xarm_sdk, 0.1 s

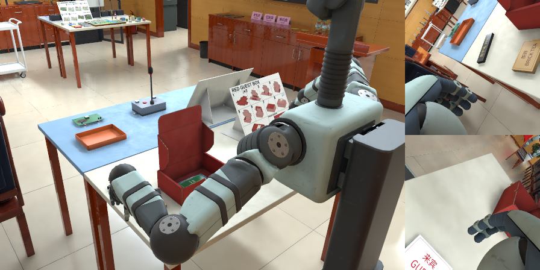R 428 -355 876, 0 1 -100, -5 100 1, 65, tips 13 1 105, 20 79 105, 5 78 105, -9 34 56. L 410 419 949, 9 -2 -100, -96 25 -10, 60, tips 12 -3 105, 17 -75 106, 3 -75 105, -11 -76 102. Base. Camera -381 788 1629, 68 -58 -45, -64 -77 2
right.set_servo_cartesian([427.9, -355.1, 875.8, 179.7, -0.2, -177.1])
right.set_gripper_position(688)
right.move_thumb(12.9, 0.6, 104.8)
right.move_index(19.9, 78.8, 105.5)
right.move_middle(5.0, 78.1, 105.2)
right.move_ring(-8.7, 33.8, 55.7)
left.set_servo_cartesian([410.0, 418.8, 948.6, -174.5, 0.4, -104.6])
left.set_gripper_position(633)
left.move_thumb(12.4, -2.7, 104.6)
left.move_index(17.3, -75.3, 105.7)
left.move_middle(3.5, -75.3, 105.1)
left.move_ring(-10.9, -76.1, 102.3)
base.move(0.0, 0.0, 0.0)

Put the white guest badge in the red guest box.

right.set_servo_cartesian([425.9, -355.9, 834.3, 179.7, -0.3, -177.1])
right.set_gripper_position(692)
right.move_thumb(13.1, 0.3, 104.7)
right.move_index(19.8, 78.8, 105.2)
right.move_middle(5.0, 78.3, 105.2)
right.move_ring(-8.7, 33.9, 56.0)
left.set_servo_cartesian([410.2, 418.7, 948.4, -174.5, 0.3, -104.6])
left.set_gripper_position(635)
left.move_thumb(12.5, -2.5, 104.5)
left.move_index(17.2, -74.6, 105.7)
left.move_middle(3.2, -74.5, 105.6)
left.move_ring(-11.0, -76.3, 102.3)
base.move(0.0, -0.1, 0.0)
